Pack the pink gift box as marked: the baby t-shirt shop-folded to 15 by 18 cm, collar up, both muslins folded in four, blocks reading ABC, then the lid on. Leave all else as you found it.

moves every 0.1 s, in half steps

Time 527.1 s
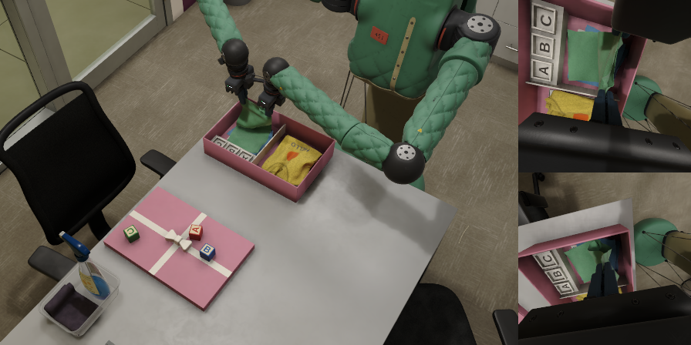C552 R487858610512599497555496583002e448791733 L509858596491599510555497583002e602805501

R493520484504498498500 L495520486504500496500
R491518482504498498500 L495520484504500498500
R491520482504498498500 L493520482504498498500
R491518482504498498500 L493518482504498496500
R491518482506500498500 L493518482506500496500
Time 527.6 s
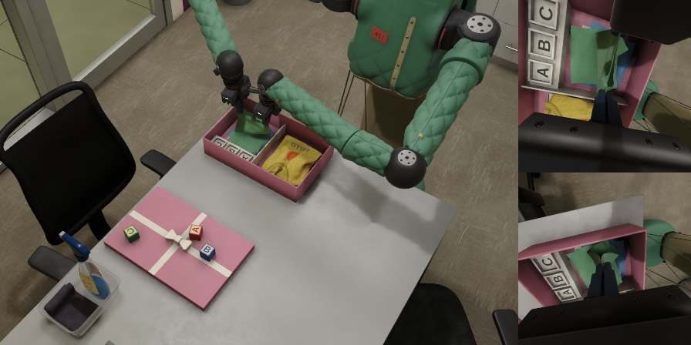C552 R484864605515599501553491584002e445791725 L506864592495599514554491584002e604810501

R491518482506500498500 L493518482506500498500
R491518482506498498500 L493518482504500498500
R493518484506498496500 L493518482504500496500
R493520484504500496500 L493520484506500496500
R491520486504500498500 L493522486506500496500
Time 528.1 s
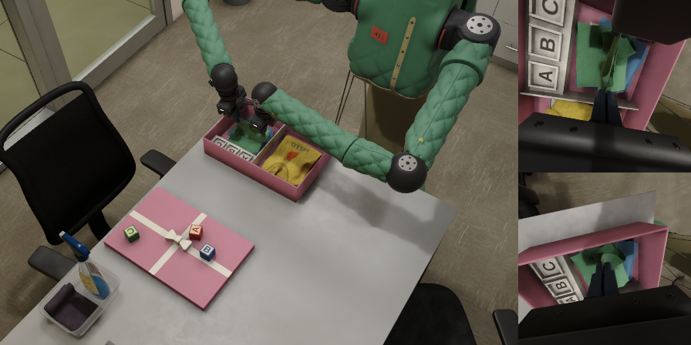C552 R481871600519598506552485584002e443793718 L503871587498598519554485583002e606815501

R493520488506500498500e492504462 L495520488504500496500
R495518488506500498500e492504464 L497516488504500498500
R498512490504500498500e493504476 L500512490504500498500
R500506494 L500508494e494510504
R498500498502500500500 L500504496502502498500e496504504
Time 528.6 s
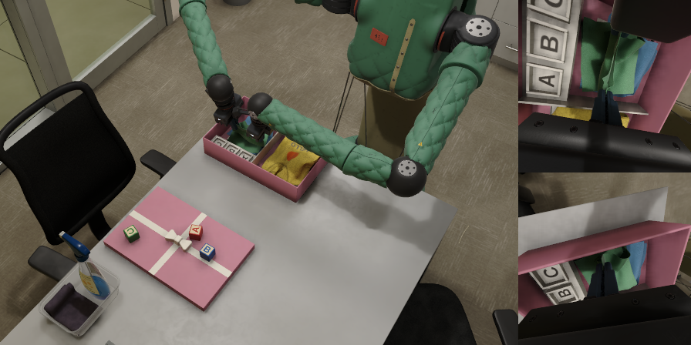C552 R480876597521597510552480583002e441794712 L502876584501597523553480582002e607819501

R500498500e497506488 Le496498504
L504500502500500500500
hold
hold
R502496500500498500500 L502498500
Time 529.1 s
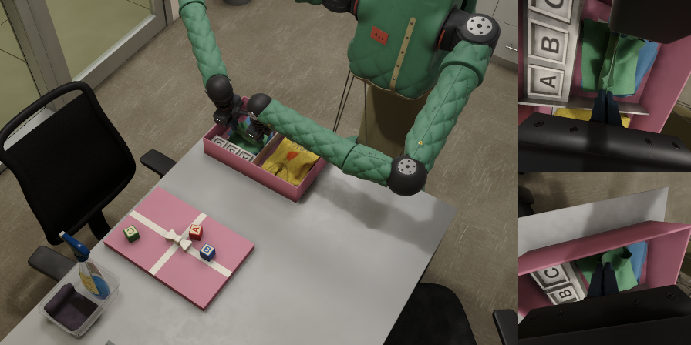C552 R480876597521597511552479583002e441794711 L501876584501597524554480582002e607818501

R500496498 L502498498
R498498494 L500500494500498498500
R496500490500498498500 L498500492
R493500488502496498500 L496502490500498498500
R493502488 L496504490502496498500
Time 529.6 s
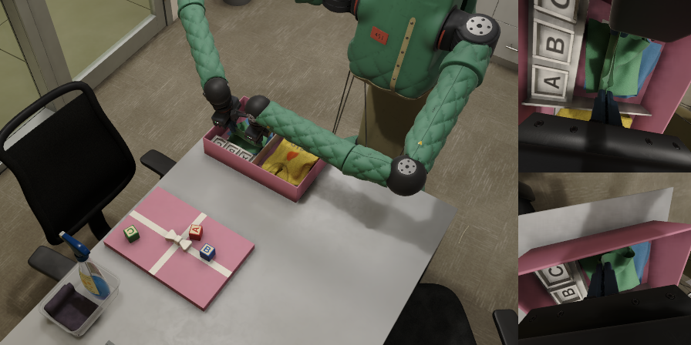C552 R478876595523597512550478584002e441794709 L500877582502597524552479583002e606818502

R493504488500496500500 L496506490
R494506490 L496506490500498498500
R496508492500496500500 L498508492498496498500
R496510492 L498510494
R498510494500498500500 L500510494500498500500
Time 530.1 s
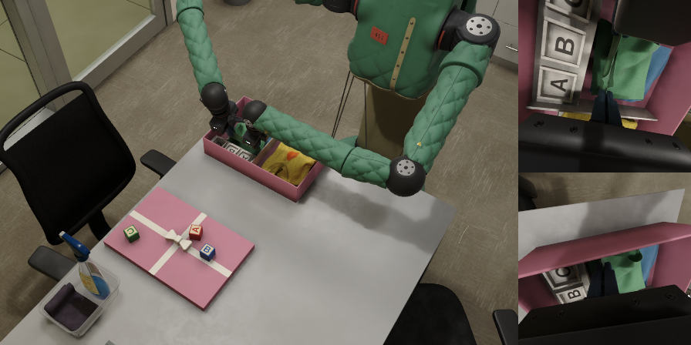C552 R476879592523597513547478585002e440795706 L499879579502597524549478584002e606820502

R500508496 L502508496
R500504498 L502504498
L502502500
R502498500
hold
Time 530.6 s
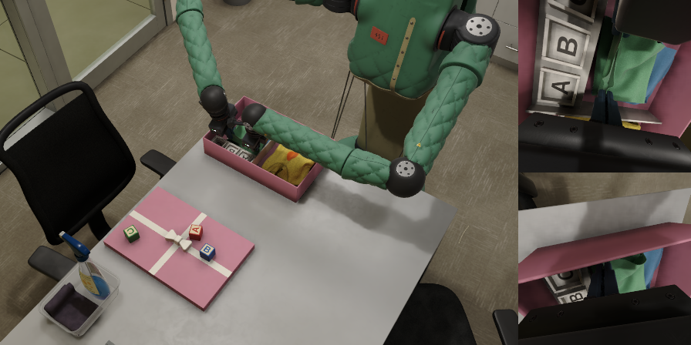C552 R476881592523597513546478586002e440796705 L498881579502597525549478584002e606821502

hold
hold
R502496500500498500514 L504498502500500500514
hold
R502496502500500500500
L502496500
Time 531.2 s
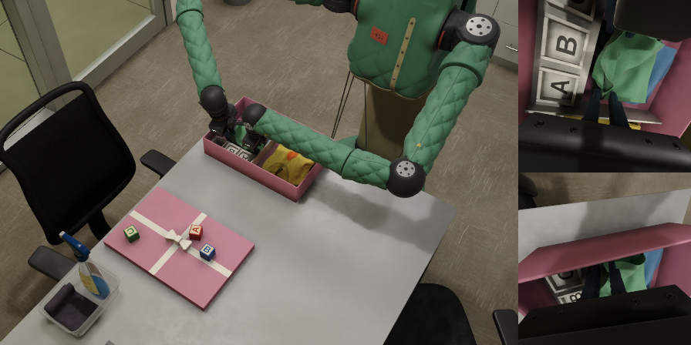C552 R476881592523597513546478586016e440796705 L498882579502597525549477584016e607821502

hold
R502498500
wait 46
R502494498 L500496498
R500492496 L500494496
R498490494 L498488494
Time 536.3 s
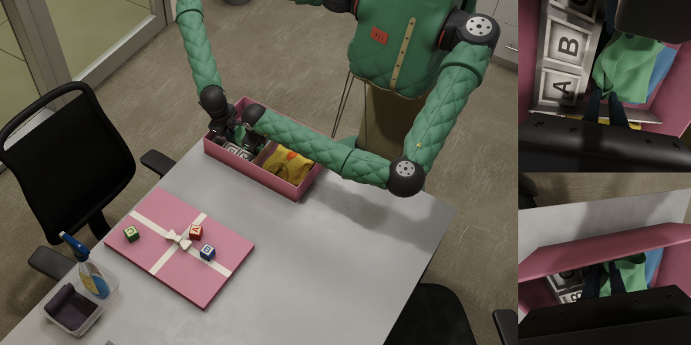C552 R475881591523597513546478586016e440796704 L498881578502597525549477584016e606821502

R498486492 L496484492498498502500
R496478490496502502500 L494478490494498504500
R493472488492502506500 L494472490492500504500
R496466492488502509500 L496466492490500506500
R500464496488502509500 L498466494488500509500
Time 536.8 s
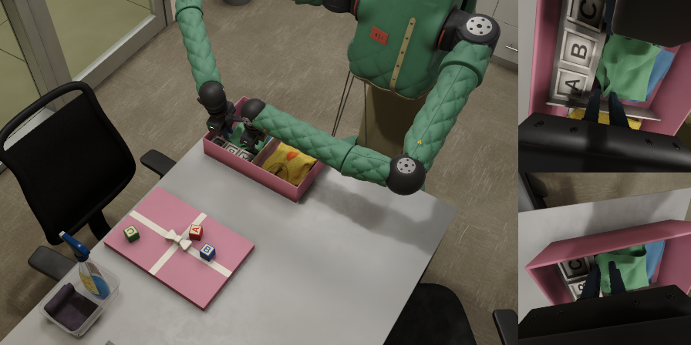C552 R474875588520598507548484586016e440795706 L496875576499598519549484586016e606816501

R502466498488502509500 L502466494488502509500
R504466498490504506500e500488510 L502464494488504507500e492470498
R504466498492506506500 L502466496492504506500e494472498
R504466498492504506500 L502466496492504506500
R504464498492504504500 L504466494494504504500
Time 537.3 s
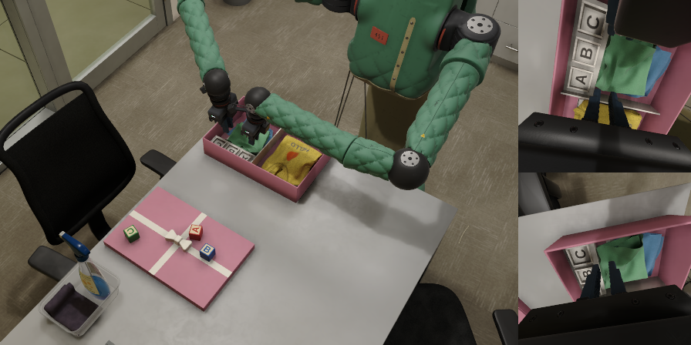C552 R474867588513599498551495586016e441791711 L496867574492599510552495585016e606808500

R504466498494506504500 L504466494494504504500
R508468496496506504500 L504466492
R508468494496504502500 L506468492496504502500
R508472494 L506474492
R506476498498502502500 L504478494498504502500
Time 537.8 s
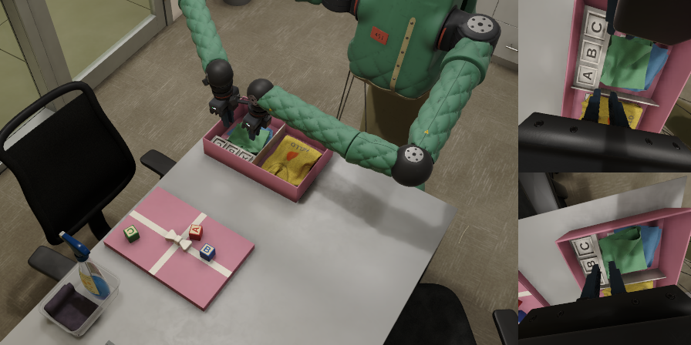C552 R475859586511599493555500583016e441790712 L496859572490599507555500584016e607803498

R506484498500502502500 L504484496
R504490500500502500500 L504488498
R504494500
hold
hold
hold
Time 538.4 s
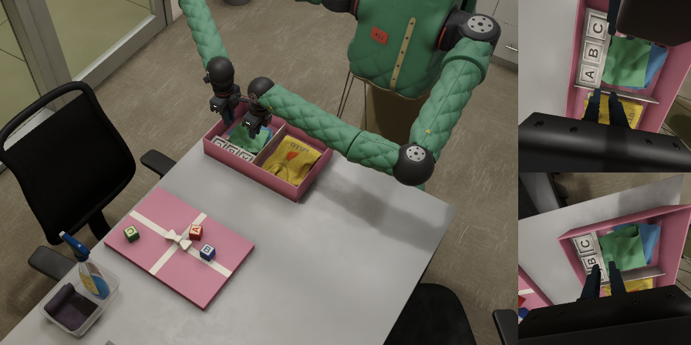C552 R475857586510599493556500583016e441789712 L496857571490599507556500583016e607802498

R504498502 L504500504
R504500506 L504502508
R504506510502500500500 L505506514502500500500
R507512516502500498500 L503510518
R509518520502500498500 L505518522502500500500
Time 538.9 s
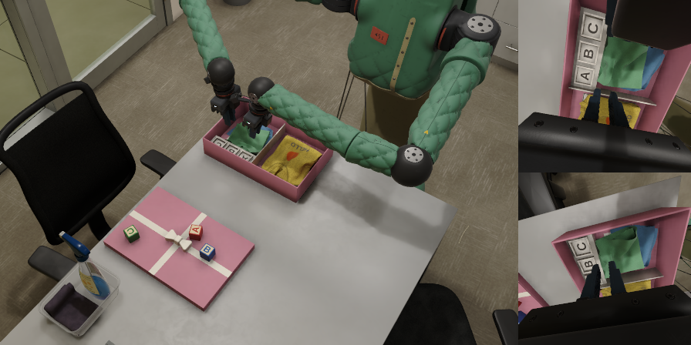C552 R476859589511599494556499583016e442790714 L497859575490599508556499583016e606803499

R509522524502500498500 L505522528502502498500
R511524524502500498500 L507526528504502498500
R511526525502500498500 L507528528
R513528523502502498500 L509530524502500500500
R513530521 L511530522502502500500e492522508
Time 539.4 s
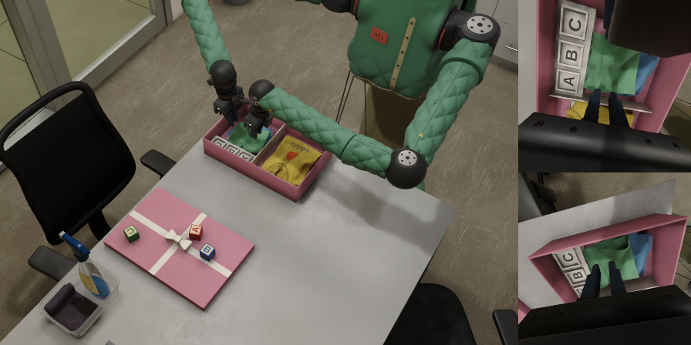C552 R478868595513599495557496582016e443792718 L498868582491599510557496582016e604809501

R513530521502502500500 L511530518502504500500e492520508
R513530519502504500500 L511530518502504500500
R513532517502504500500 L511532518502504500500
R513532517502502500500 L511532514
R511532516e500506494 L511534512
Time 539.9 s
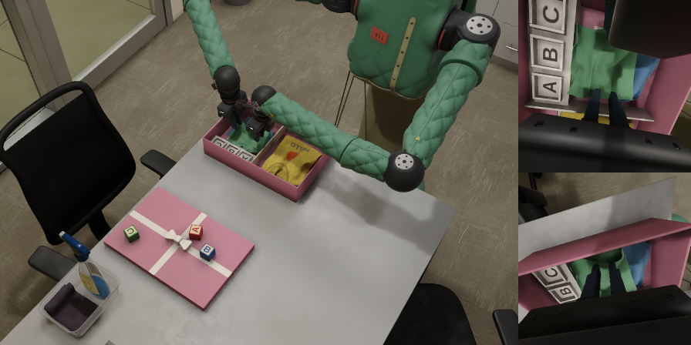C552 R481877600513599497559495581016e444795721 L500877586492599512559495580016e604814502

R511532512e498504498 L511534512
R508528510 L510528510
R506522508 L506520508
R506514504 L504512504
R504508502 L504508502
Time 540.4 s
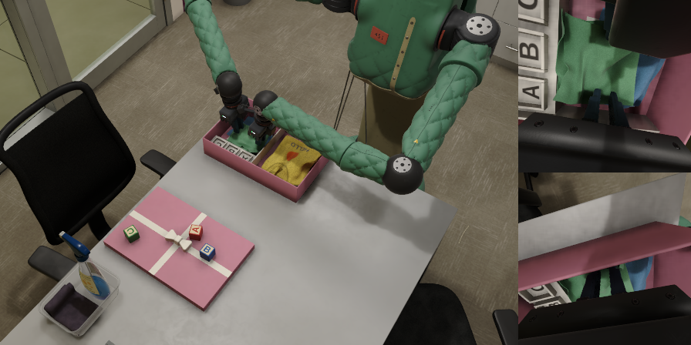C552 R482884602513599497559495581016e444796721 L502884588492599512559495580016e604819503

L504502502
hold
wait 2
R502498500 L502498500
R504500502 L502500502
R504502504 L504502504
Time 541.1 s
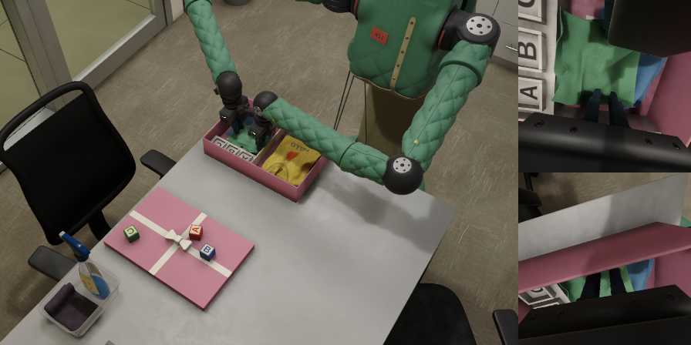C552 R482885602513599497559495581016e444796721 L502885588492599512559495580016e604819503

R504502506 L506502506
R506500506 L508502508
R508500508 L511500512
R508498510 L511498514
R508498510 L511496512
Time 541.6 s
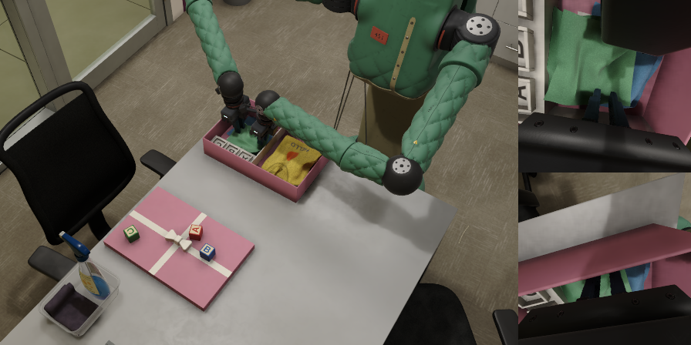C552 R484885604513599497559495581016e444796722 L504886590492599512559495580016e604820503

R508498510 L511496512
R508498510 L511496512
R506496510 L509498514
R506496510 L509498514
R506496510 L509496512
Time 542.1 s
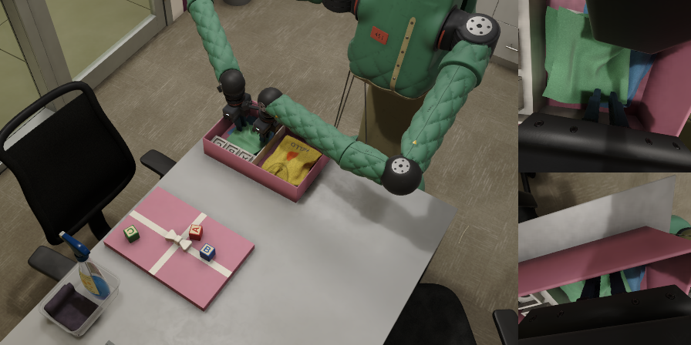C552 R485885606513599497559495581016e445796724 L506886594492599512559495580016e604821504

R506498508 L508496510
R506498506 L506496508
hold
L502498502
L502498502
hold
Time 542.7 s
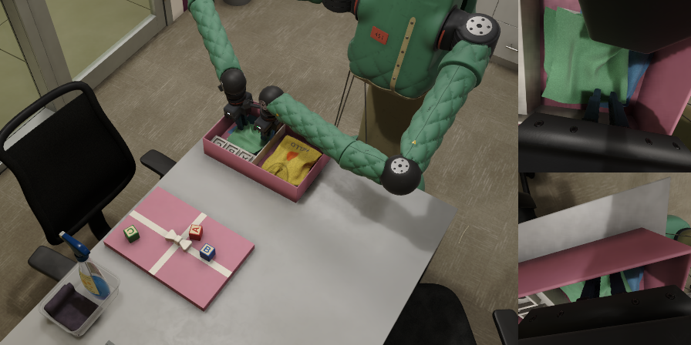C552 R486886607513599497559495581016e445796725 L506886595492599512559495580016e604821504

hold
R502490502 L502490500
R502482502 L502482500
R502470500 L504470502e492484500
R502458500 L504458500e492474498
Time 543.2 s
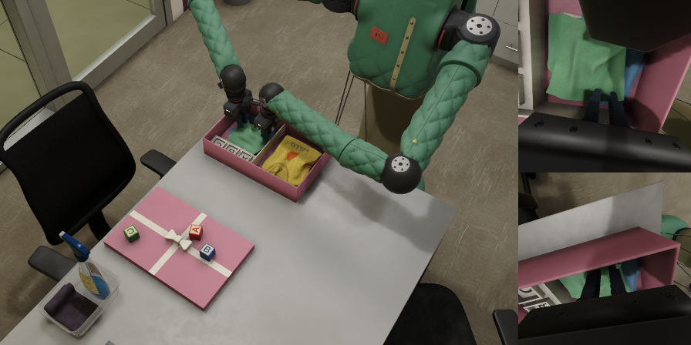C552 R486881607513599497559495581016e445796726 L507881595492599512559495580016e603819503

R502444498498500500500 L502444498
R498434496496500502503 L500434492498498500503
R494432492496498504500 L499432486494496502500
R487432487496496504507e498484498 L499434478494496502505
R479438481496492504500e496482490 L500438466494494500500
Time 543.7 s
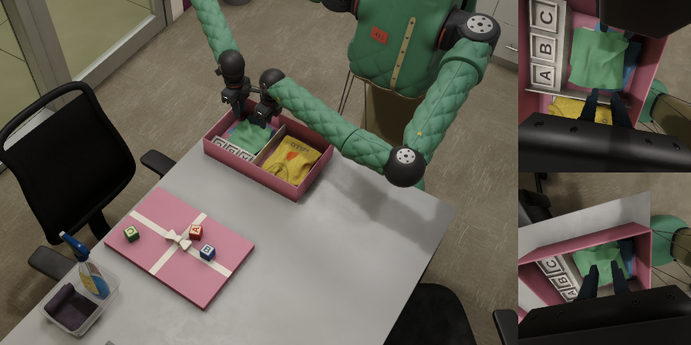C552 R483864605511599494557499582023e446792729 L506864591491599508557499582023e603808501

R473446477498486504504 L504446454496490498504
R467458474500482506500 L509456445498488496500
R461464470502480506505 L511464437498486494505
R456472468502478506500 L511474435498484494500
R456476466500474506504 L511478433498484496504
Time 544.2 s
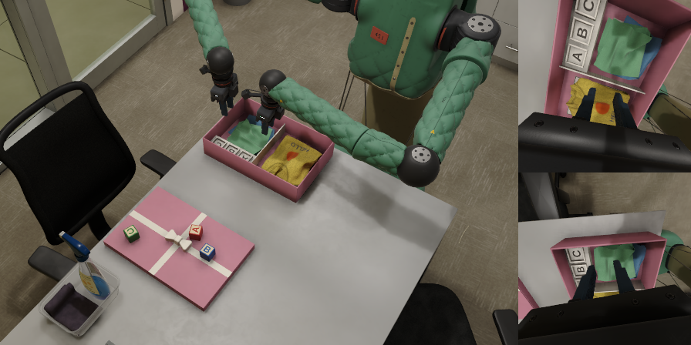C552 R472855597507600496540501591036e444789723 L508855575494600505546499589036e610801496

R456482464500472506500 L511482431498482496500
R456488462500470506503 L509488432498478494503e527488485
R456494458500466506500e488496451 L505494432498476494500
R456496456500464506504e488494449 L503496432498476496504
R460496458500466506500e490496448 L503496440498476498500
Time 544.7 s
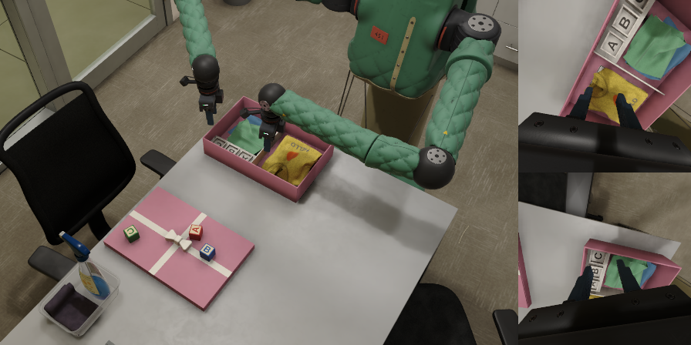C552 R459853586503600498511502599043e442788713 L509853556498600502526498596043e619797492

R460496460500466504500e490502450 L501498440498476498500
R462496462500464504500e492502450 L499496444500476498500
R466496462500464504504e492500452 L500496448500474498504
R468498463500466504500e494500450 L500500452498474498500
R470496463500464502500 L498496454498476498500
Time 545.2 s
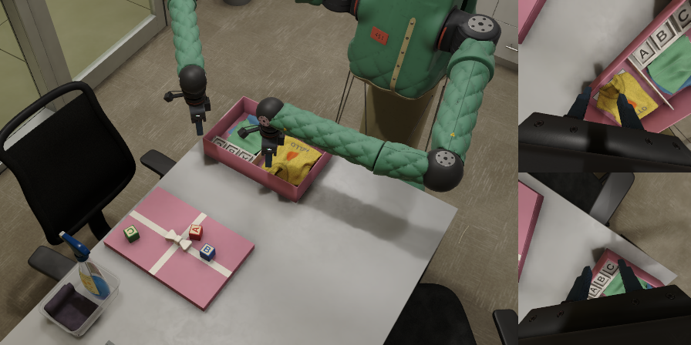C552 R449853575501600500477501597047e440787702 L508853541500600501503499600047e624797490

R472494465500466502500 L496496456498476498500
R474494465500468502500 L496496460498476500503
R479498471500470502500 L496498468500480500500
R485498479500476502503 L499496476500484500500
R491496486500486502500 L499496484500488500500
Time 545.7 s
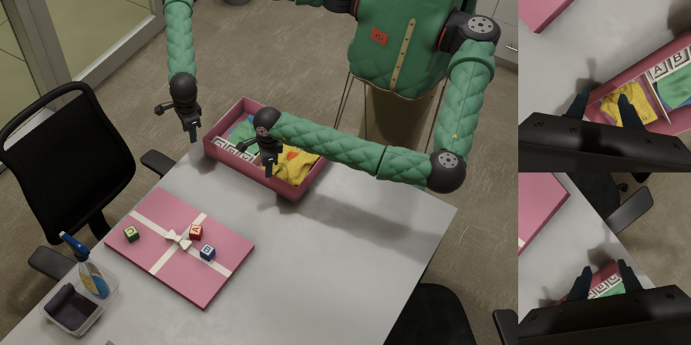C552 R443853567500600500452500588048e439787694 L506853532500600501484499599050e625797489

R496496492500492500500 L500498492
L502498498500498500500
hold
hold
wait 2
B502500499
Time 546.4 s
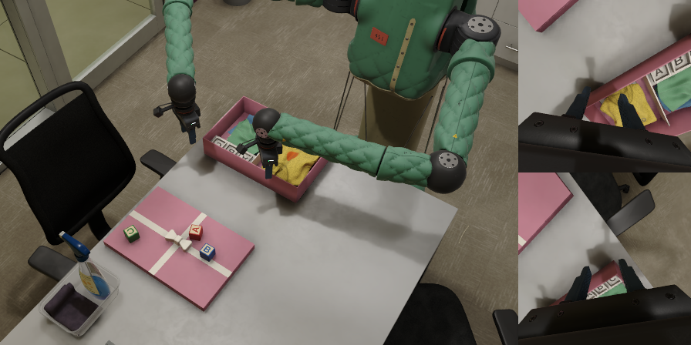C552 R442853566501600500450500586050e439787692 L506853531501600501482499598050e626797489

B507500499
B513500500
B518500500
B522500500
B523500500
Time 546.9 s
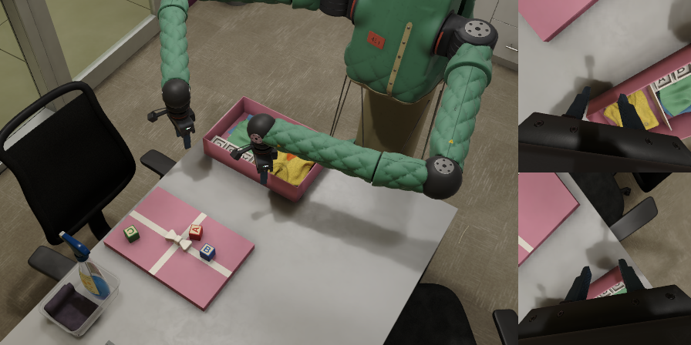C552 R437853560501600500450500586050e434787686 L502853525501600501482499598050e621797483

B521500500
B517500500
B511500500
hold
hold
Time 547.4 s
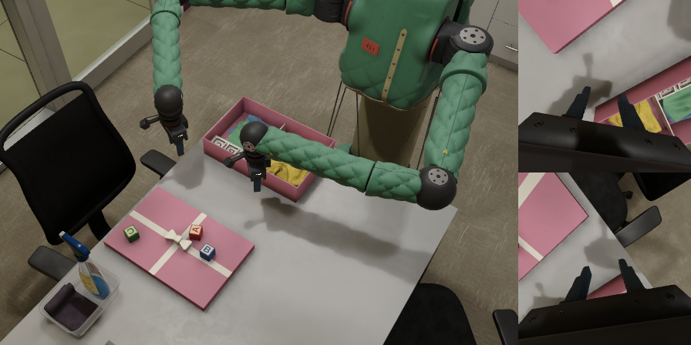C552 R433853554501600500450500586050e430787681 L497853519501600501482499598050e617797476

hold
hold
hold
hold
hold
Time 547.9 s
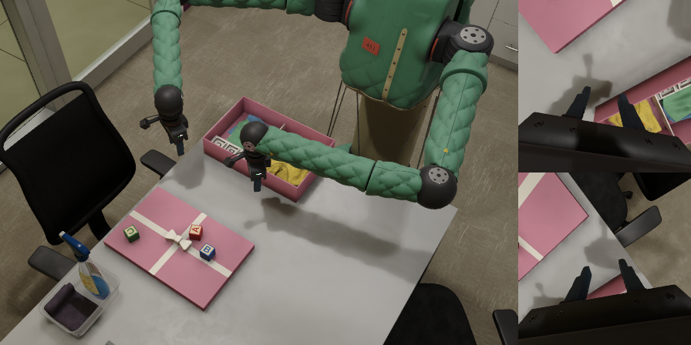C552 R433853554501600500450500586050e430787680 L497853519501600501482499598050e617797477

hold
R502496498500498500500 L502496498500498500500
R500496494500494500500 L498498494500496500500
R497498486500486500500 L494498490500494500500
R493498480500480500500 L491498486500490500500
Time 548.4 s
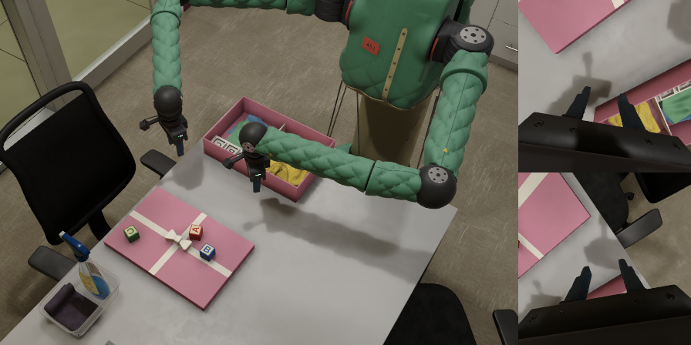C552 R433853552501600500445500584050e430787679 L496853518501600501480499598050e616797477

R489496473500474500500 L487498481500486500500
R486494467498470502503 L483498477498486502503
R486496461498466502500 L481496473498484502500
R486496461500466500500 L481496473500482500500
R484496459500466500500 L479498471500482500500
